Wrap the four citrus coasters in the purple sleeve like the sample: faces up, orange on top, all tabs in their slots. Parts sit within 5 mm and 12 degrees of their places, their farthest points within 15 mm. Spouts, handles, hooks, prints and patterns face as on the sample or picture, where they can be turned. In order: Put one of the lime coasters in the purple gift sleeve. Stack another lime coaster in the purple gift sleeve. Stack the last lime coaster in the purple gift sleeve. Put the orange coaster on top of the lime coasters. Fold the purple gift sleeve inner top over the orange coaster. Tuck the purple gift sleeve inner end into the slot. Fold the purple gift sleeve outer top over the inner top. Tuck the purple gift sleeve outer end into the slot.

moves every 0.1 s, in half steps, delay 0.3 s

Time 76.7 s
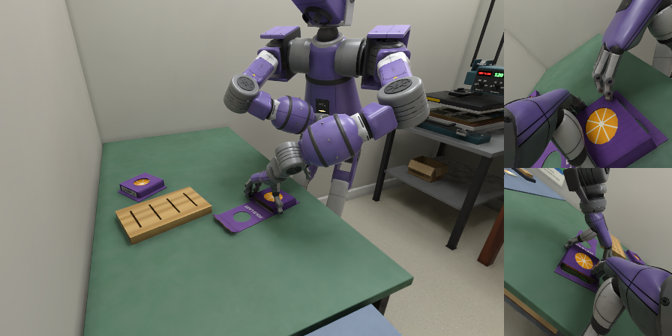C526 R535620460496600497413495451096t515476617i521617618m504618619r487618615e491547468 L510625435498600503562503421096t515520618i521388621m504386621r488389619e587541409

L500502500i500507503
Lt500493502i500507502m500502500
Li500506502
Lt499493502i500507502m500502500
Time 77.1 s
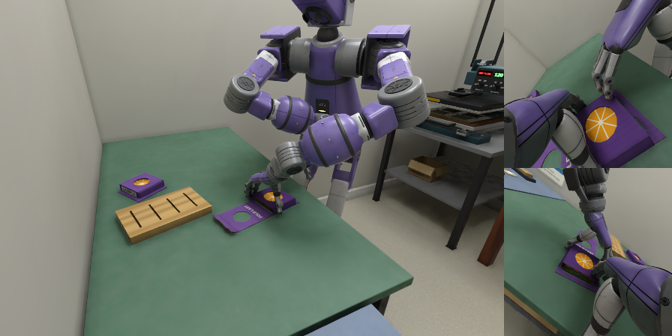C526 R535620460496600497413495451096t515476617i521617618m504618619r487618615e491547468 L510625435498600502562503421096t515518619i521390621m504388622r488393621e587540409

Lt499492502i500508503m500503501
Lt499491502i500509503
L500502503t499491502i499511503m500504501
Lt499490502
R497498500 L500500500503500503500
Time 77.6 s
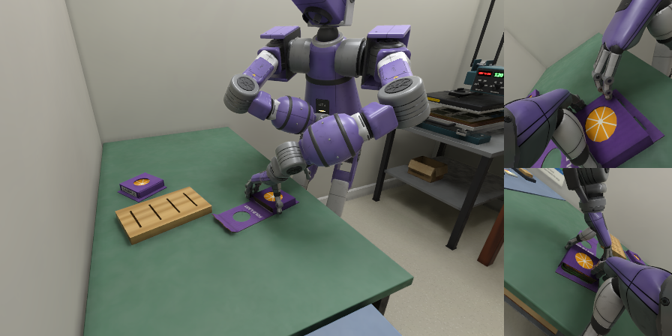C526 R535620460496600498413495451096t515476617i521617618m504618619r487618615e491547468 L511625435498600502562503421096t515516621i522390622m504389622r488393621e587540409

R498496499 L501498498505500504500
R500496500 L501498498505498504500t500492502i500512504m500505501
L503498497t500495501i500511503m500504501r500501500
L503498497502500501500i500511503
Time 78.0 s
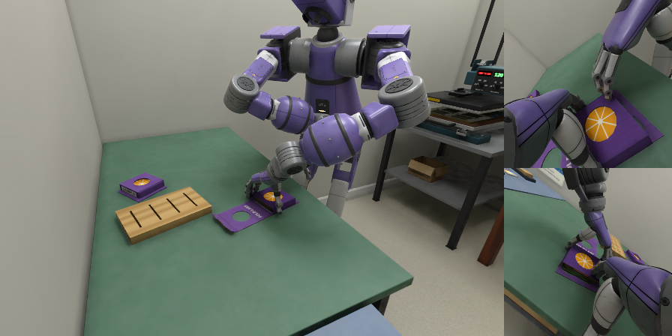C526 R535620460496600498413495451096t515476617i521617618m504618619r487618615e490547468 L511624435497600503562504422096t515513621i521392622m504390622r488393621e588541409

L503498497
Rm499500499 Lt500494502
R500500500 L500498497
hold
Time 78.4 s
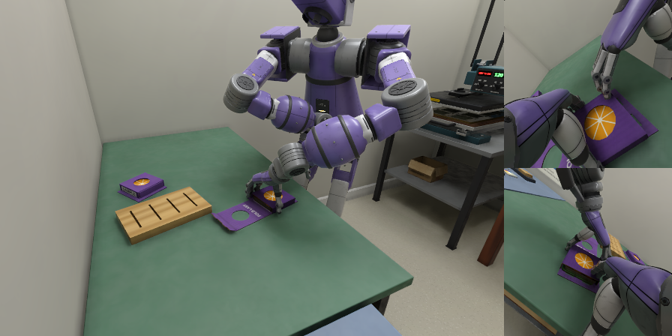C526 R535620460496600497413495451096t515476617i521617618m505618619r487618615e490546468 L511624435496600505562506422096t515511622i521394623m504393623r488394621e590541409

hold
hold
hold
hold
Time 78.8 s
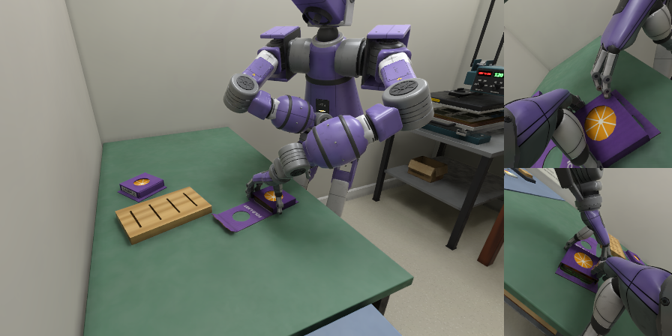C526 R535620460496600497413495450096t515476617i521617618m504618618r487618615e490546468 L511624434496600505562506422096t515513622i522395623m504394623r488394621e590541409

R500502500 Lt500486503i499514504m500503501r500501500
Rm501499501 Lt500485503i499515504m500504501
R500504500 Li499516504
R500504500 L500502500498500499500i499517504
